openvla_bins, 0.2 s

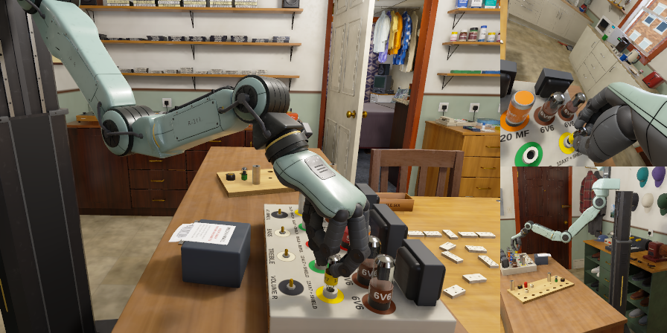R 120 137 496, 2 97 25, 70 17 -70, 10, tips 20 42 148, 31 72 150, 8 72 149, -13 52 67. Base. Camera 388, 1 -96 -29

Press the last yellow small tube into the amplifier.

127 134 130 128 128 128 0 128 128 128 128 128 128 128 128 128 128 128 128 128 128 128
